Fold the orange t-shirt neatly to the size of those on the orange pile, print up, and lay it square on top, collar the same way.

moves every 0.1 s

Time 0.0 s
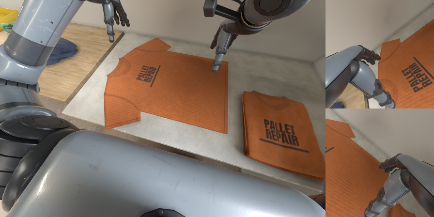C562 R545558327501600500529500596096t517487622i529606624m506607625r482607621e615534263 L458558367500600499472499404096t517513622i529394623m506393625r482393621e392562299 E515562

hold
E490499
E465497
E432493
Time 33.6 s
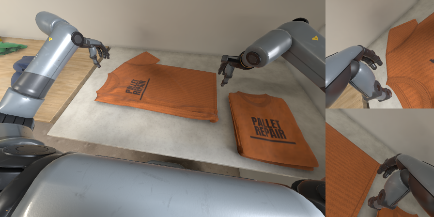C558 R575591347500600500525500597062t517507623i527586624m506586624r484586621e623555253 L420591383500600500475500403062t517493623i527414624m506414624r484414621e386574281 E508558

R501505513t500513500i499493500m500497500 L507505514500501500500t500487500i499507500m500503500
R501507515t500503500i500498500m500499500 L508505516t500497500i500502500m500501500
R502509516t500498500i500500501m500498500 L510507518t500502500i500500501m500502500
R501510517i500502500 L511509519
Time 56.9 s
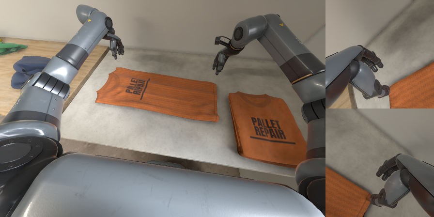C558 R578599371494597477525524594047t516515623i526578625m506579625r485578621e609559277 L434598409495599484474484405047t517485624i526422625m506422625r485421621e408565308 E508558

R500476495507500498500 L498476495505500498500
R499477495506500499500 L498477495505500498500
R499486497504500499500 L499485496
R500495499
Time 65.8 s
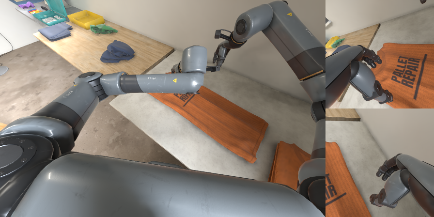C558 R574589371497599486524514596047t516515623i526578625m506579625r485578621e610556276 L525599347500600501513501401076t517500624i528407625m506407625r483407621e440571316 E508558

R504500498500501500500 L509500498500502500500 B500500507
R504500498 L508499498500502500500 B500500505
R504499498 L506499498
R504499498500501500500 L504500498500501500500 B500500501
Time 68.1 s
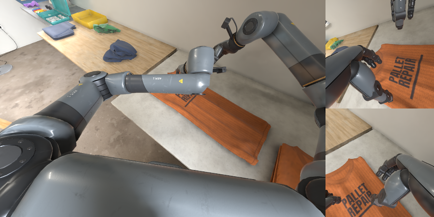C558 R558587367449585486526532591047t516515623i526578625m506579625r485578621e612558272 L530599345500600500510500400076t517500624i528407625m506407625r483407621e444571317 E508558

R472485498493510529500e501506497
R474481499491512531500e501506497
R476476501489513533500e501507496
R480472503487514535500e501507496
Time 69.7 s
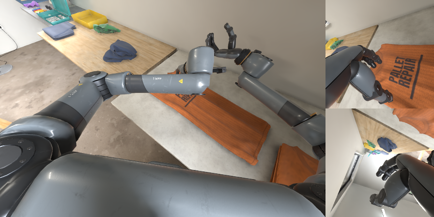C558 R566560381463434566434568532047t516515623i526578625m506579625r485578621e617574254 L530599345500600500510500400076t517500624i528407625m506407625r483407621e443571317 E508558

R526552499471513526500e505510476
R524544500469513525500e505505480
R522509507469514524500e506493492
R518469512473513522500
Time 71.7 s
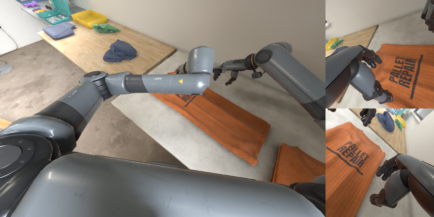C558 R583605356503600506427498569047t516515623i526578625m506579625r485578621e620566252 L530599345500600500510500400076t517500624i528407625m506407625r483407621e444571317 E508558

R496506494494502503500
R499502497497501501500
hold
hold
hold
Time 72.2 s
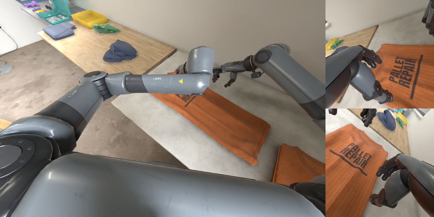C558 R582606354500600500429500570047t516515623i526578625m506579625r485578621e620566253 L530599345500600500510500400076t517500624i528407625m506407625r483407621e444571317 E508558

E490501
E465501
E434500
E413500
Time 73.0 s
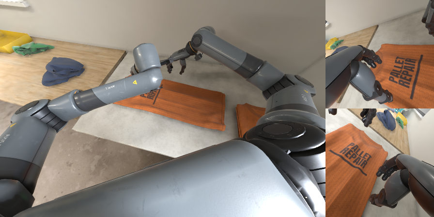C558 R521606378500600500406500533047t516515623i526578625m506579625r485578621e599566303 L478599348500600500551500414076t517500624i528407625m506407625r483407621e412571285 E483558

hold
hold
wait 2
Rt500499501i500501500r500501500 L501500499
R500501500t500494501i501506500m500506500r499506500 L503501497500498500500
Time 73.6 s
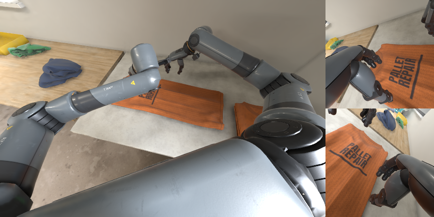C558 R519606379500600500405500532047t516515623i526578625m506579625r485578621e598566304 L477599348500600500552500415076t517500624i528407625m506407625r483407621e411571284 E482558

R500503500t500488500i501512500m500511500r499512500 L506503495500496500500e504495504
R500506500t501487500i501513500m500513500r499513500 L509504492500493500500e505490507
R500507500 L512505490500492500500e507489508
R500508500 L514507489500491500500e511490509
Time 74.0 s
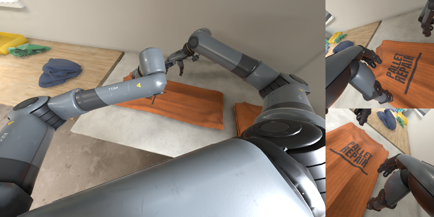C558 R519609379500600500405500532075t517501624i528592625m506592625r483592621e598567304 L481601344500600500561501421076t517500624i528407625m506407625r483407621e414568287 E482558

R500508500 L515508488500490500500e513491509
R500509500 L516510488500489500500e516494509
R499510500500500501500 L517511487499488500500e517489510
R499510500 L517513487499487499500e517483511
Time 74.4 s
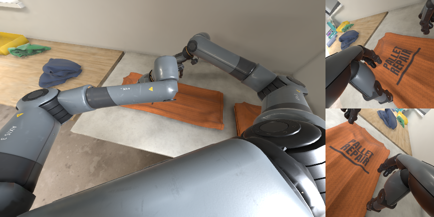C558 R519612379500600500405500532076t517500624i528592625m506593625r483593621e598569303 L487605339500600500572500431076t517500624i528407625m506407625r483407621e420564291 E482558

R500510500 L516514487500486499500e518480511
R500510500 L516515487500486500500e521484510
R499510500 L515514488500487500500e521489508
R499511500 L515515489499489500500e521495506
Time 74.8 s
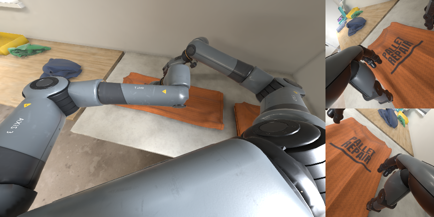C558 R519617379500600500405500532076t517500624i528592625m506593625r483593621e597571303 L494611333500600501585500447076t517500624i528407625m506407625r483407621e428558294 E482558

R499511500 L513516490499490500500e520496505
R500510499 L512517491500491500500e518496504
R500508499 L511516493500491499500e515494503
R499507500 L509515494500492499500e515493503
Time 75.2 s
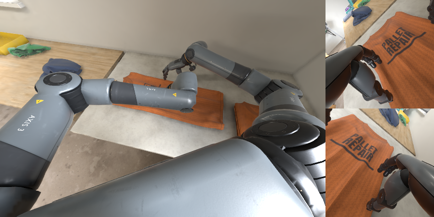C558 R519621379500600500405500532076t517500624i528592625m506593625r483593621e597572303 L499618329500600500591500460076t517500624i528407625m506407625r483407621e436555296 E482558

R499506500 L508513495500494500500e513493502
R500505500 L506512495499495500500e513495502
R500504500 L505509496500496500500e509495501
L503505498500498500500
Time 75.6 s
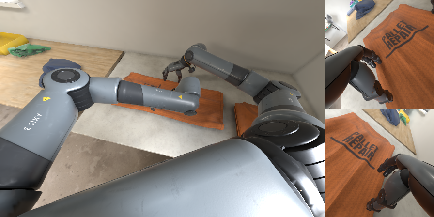C558 R518624379500600500405500532076t517500624i528592625m506593625r483593621e596573303 L502624327500600500595500467076t517500624i528407625m506407625r483407621e441553297 E482558

L500501500500499500500
L499500500
hold
R500500500
R500503500 L500503499e502496501
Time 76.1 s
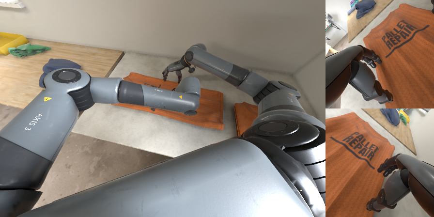C558 R519624379500600500405500532076t517500624i528592625m506593625r483593621e596573303 L502624327500600500595500468076t517500624i528407625m506407625r483407621e442553297 E482558

R500506500 L500506499e503494501
R500509499 L500508500e502495500
R500510499 L500509500e503498500
R500510499 L500510499e503499500
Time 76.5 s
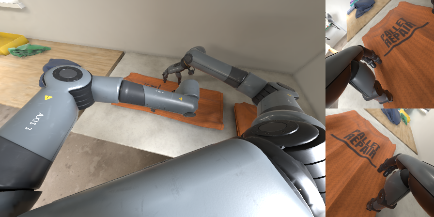C558 R518627379500600500405500532076t517500624i528592625m506593625r483593621e596575302 L502627327500600500595500468076t517500624i528407625m506407625r483407621e443552297 E482558

R500507500 L500508499
R499503500
L500501500
hold
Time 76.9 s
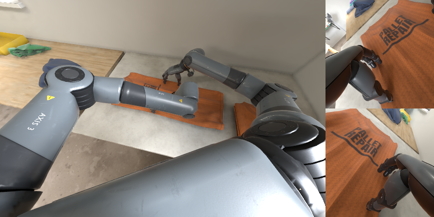C558 R518629378500600500405500532076t517500624i528592625m506593625r483593621e595575302 L502629327500600500595500468076t517500624i528407625m506407625r483407621e444552297 E482558

hold
R500505500 L500505500
R500510500 L500509500
R500508500 L500507500
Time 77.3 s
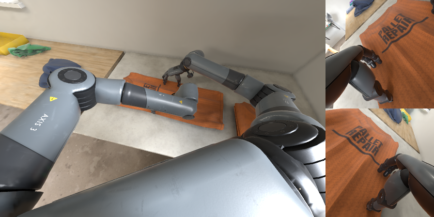C558 R518631378500600500405500532076t517500624i528592625m506593625r483593621e595576302 L502631327500600500595500468076t517500624i528407625m506407625r483407621e444553297 E482558

L500503500
hold
Lm500500499
hold
R500501500 L499502500
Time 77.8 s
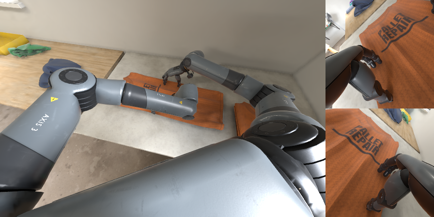C558 R518632379500600500405500532076t517500624i528592625m506593625r483593621e595577302 L502632327500600500595500468076t517500624i528407625m506407624r483407621e445553297 E482558

R500503500 L499503500
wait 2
Lm500500501
hold
Rt499500500
R500502500 L500502500
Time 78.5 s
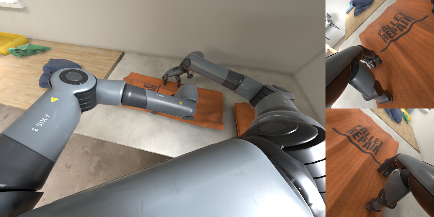C558 R518633379500600500405500532076t517500624i528592625m506593625r483593621e595577302 L502633327500600500595500468076t517500624i528407625m506407625r483407621e444554297 E482558

R500503500 L500503500
hold
Lt500499500
Rt500501499m500501499
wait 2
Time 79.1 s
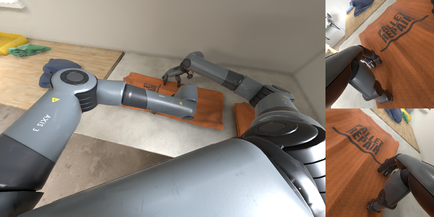C558 R518633379500600500405500532076t517500623i528593625m506593624r483593621e595577302 L502633327499600500595501468076t517500624i528407625m506407625r483407621e445554297 E482558

R500503500 L500503500
Lt499499500
R500503500m500500501 L500503500
Rt500501501
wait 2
Rt500504500i500499499m500498500r500498500 Lt500497500i500502500m500502500r500503500
Rt500505500i500496500m500495500r500495500 Lt500495500i500504500m500505500r501506500
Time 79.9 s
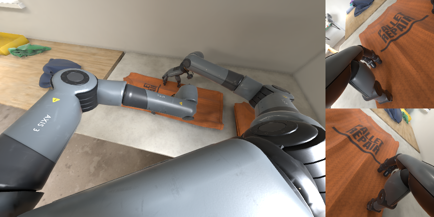C558 R518633379500600501405499532076t517501624i528592625m506593624r483593621e595577302 L502633328499600501595501468075t516499623i528408625m506407624r483408621e445554297 E482558

Ri500495500 Lt500495500i500504500
Rt500506500i499494500m500495500r500495500 Lt500495500i500505500m500505500r501506500
Rt500506500i500495500m500495500r500495500 Lt500495500i500505500m500505500r501506500
Ri500495500m500495500r500495500 Lt500495500i500505500m500505500
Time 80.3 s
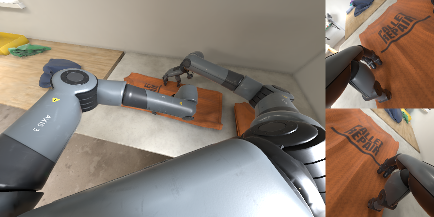C558 R518633379500600501405500532066t516505623i527587625m506588624r484586621e595577302 L502633328499600501595501468066t516494623i527412625m506411624r484416621e445554297 E482558

Rt500506500i499494500m500495500r500495500 Lt501495500i500505500m500505500r500505500
Rt501506500m500495500r500495500 Lt501495500i500505500m500505501r500505500
Rt501506500i500495500m500495500r500495500 Lt500495500i500505500m500505501r500505500
Rt500506500i500495500m500495500r500495500 Lt500495500i500505500m500505500r500505500
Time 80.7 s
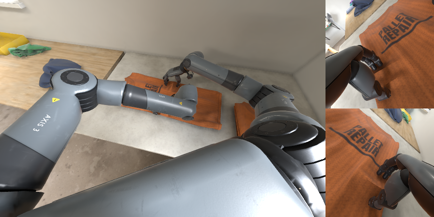C558 R518633379500600500405500532057t517509623i527582625m506583624r484580621e595577302 L501633328499600501595501468057t517490623i527417625m506416624r485422621e445554297 E482558

Rt500506500i500495500m500496500r500495500 Lt500495500i500505500m500505500r500505500
Rt500506500i500495500m500496500r500495500 Lt500495500i500505500m500505500r500505500
Ri500495500m500496500r500495500 Lt500495500i500505500m500504500r500505500
Rt500505500i500495500m500496500r500495500 Li500505500m500504500r500504500
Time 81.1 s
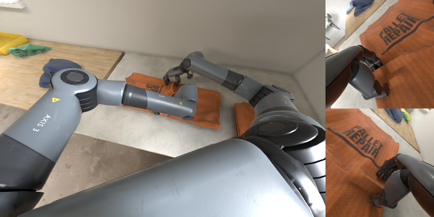C558 R518633379500600500405500532048t516513623i526577625m506578624r485575621e595577302 L502633328499600501595501468048t516486623i526421625m506421624r485427621e445554297 E482558

Rt500505500i500495500m500496500r500495500 Lt500496500i500505500m500504500r500504500
Rt500505500i500495500m500496500r500495500 Lt500495500i500505500m500504500r500504500
Rt501505500i500495500m500496500r500495500 Li500505500m500504501r500504500
Rt501505501i500495500m500496501r500495500 Lt500495500i500505500m500504501r500504500
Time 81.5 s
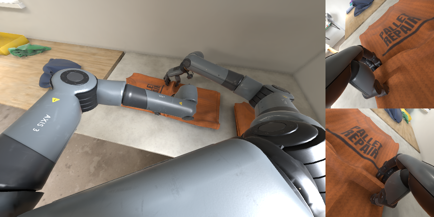C558 R518633379500600500405500532041t516516623i526572625m506574624r485569621e595577302 L502633328500600501595501468041t516483623i526425625m506425624r486432621e445554297 E482558

Rt501505501i500495500m500496501r500495500 Lt500495500i500505500m500504500r500504500
Rt500505500i499495500m500496500r500495500 Li500505500m500505500r500504500
Rt500507500i499494500m500495500r500495500 Lt501495500i499505500m500505500r500504500
Rt500507500i499494500m500495500r500495500 Lt501495500i499506500m500504500r500504500
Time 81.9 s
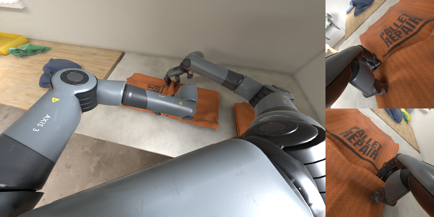C558 R518633379500600500405500532033t517519624i525567625m506569624r486563621e595577302 L502633328500600501595501468033t516479624i526430625m506430624r486436621e445554297 E482558

Rt500507500i499494500m500495500r500495500 Lt500495500i499506500m500505500r500504500
Rt500507500i499493500m500495500r500495500 Lt500495500i499506500r500504500
Rt501508499i499493499m500495500r500495500 Lt500494500i499507500m500504501r500504500
Rt501508499i499493499m500495500r500495500 Lt500494500i499507500m500504501r500505500
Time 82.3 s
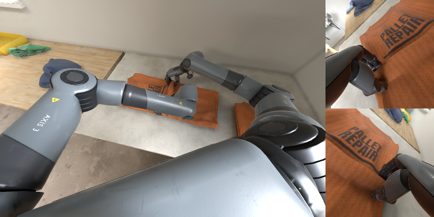C558 R518633379500600500405500532019t516526624i525560625m506562625r487557621e595577302 L502633328500600501595501468022t516475624i525436625m506435624r486442621e445554297 E482558

Rt501508499i499493499m500495500r500495500 Lt500493500i499508499m500505500r500505500
Rt500502500m500495500r500494500 Lt500493500i499509499m500506500r500505500
Ri499493500m500494500r501494500 Lt501492499i499508499m500506499r500505500
Ri499493499m500494499 Lt501491499i499507499m500506500r500505500
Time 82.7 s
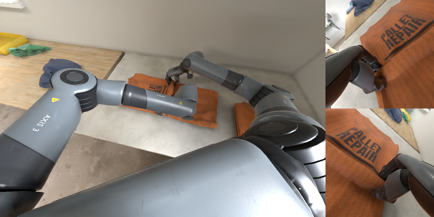C558 R518633379500600501405499532012t517528624i524555626m506557625r487550622e595577302 L502633328500600501595500468012t516470625i524443626m506441625r487448621e445554297 E482558

Ri499492498m500494499 Lt500491499i499508499m500505500r500505500
Rm500494499 Lt500497499i500505499m500505500
Rm500495500 Li500502499m500506500
Rm500494500 Li500501499m500507500
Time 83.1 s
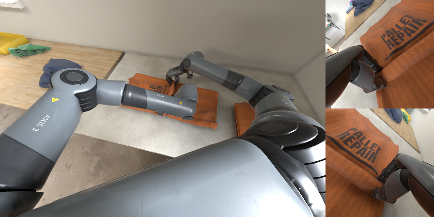C558 R518633379500600501405499532008t516526624i524548624m506552625r487548621e595577302 L502633328500600501595500468007t516471625i524448625m506446625r487452621e445554297 E482558

Rt501512498i500496499m500498499 Li500499499m500507499
Rt503528492i499488495m500494496 Lt502480495i499511496m500504497
Rt505542483i498480490m500490494 Lt504465487i498519491m500507495
Rt506545478i498476487m500488493 Lt507453477i498526486m500511493
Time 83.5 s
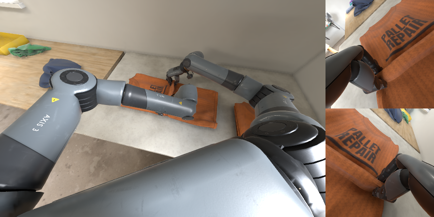C558 R518633379500600501405500532004t516530624i524549624m506551624r487548622e595577302 L502633328500600500595500468005t516470625i524450625m506448625r487452621e445554297 E482558

hold
Li498526486
Rm500487493 L500503500
Rt506543478
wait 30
R500500500 L500500500
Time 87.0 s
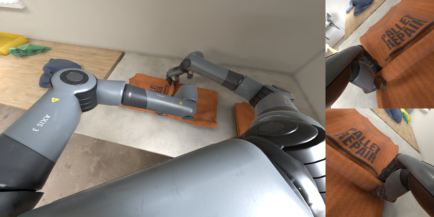C558 R518633379500600501405500532003t516531624i524549625m506551625r487549622e595577302 L502633328500600500595500468003t516469624i524450625m506448625r487451622e445554297 E482558

R500497500 L500496500
R500492500 L500491500
R500488500 L500487500m500513493
R500484500 L499485500
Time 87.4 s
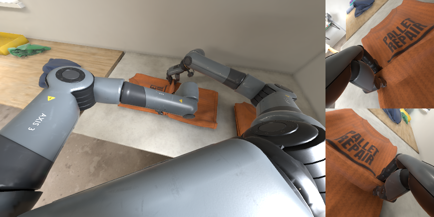C558 R519630378500600500405500532003t516531624i524549625m506551625r487549622e595576302 L502629327500600500595500468003t515469624i524450625m506448625r487451622e444552297 E482558

R499482500 L499483500e498483501
R500481500 L500482499e503475502
R500480500e501498501 L501480499e503471501
R500479499e503492502 L500479500e503471500
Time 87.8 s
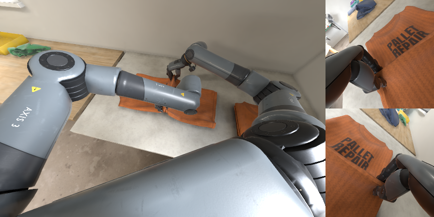C558 R518620379500600500405499532003t516531624i524549625m506551625r487549622e596574302 L502620327500600500595500468003t515469624i524450625m506448625r487451622e444543297 E482558

R500478499 L500478500e502469498
R500478500 L500479499e502471497
R500478500 L500478500e501477497
R500478500 L500478500e502480497
